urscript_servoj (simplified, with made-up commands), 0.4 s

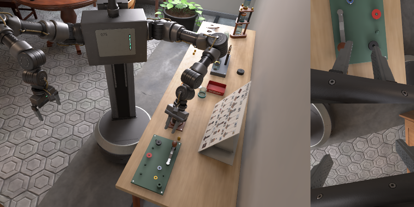R joints -47 136 40 119 -61 18 100, 458 -358 961, 0 0 -100, 83 -56 0, 110. L joints 101 44 -118 103 -40 -2 -79, 595 231 875, 33 -37 -87, -74 -67 1, 34. Torso joints 678. Base. Camera 1276 6 1764, -70 14 -70, 17 98 3
right: servoj([-0.8188, 2.3740, 0.6998, 2.0776, -1.0655, 0.3075, 1.7522])
right: rq_move(0)
left: servoj([1.7660, 0.7667, -2.0523, 1.8060, -0.6957, -0.0317, -1.3852])
left: rq_move(176)
set_torso([0.678])
set_base([0.000, 0.000, 0.0000])

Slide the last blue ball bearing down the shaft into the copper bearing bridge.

right: servoj([-0.8206, 2.3736, 0.6992, 2.0759, -1.0646, 0.3082, 1.7503])
left: servoj([1.6023, 0.4961, -2.0071, 1.4371, -0.6680, -0.1074, -1.2164])
set_base([0.000, 0.000, -0.0005])
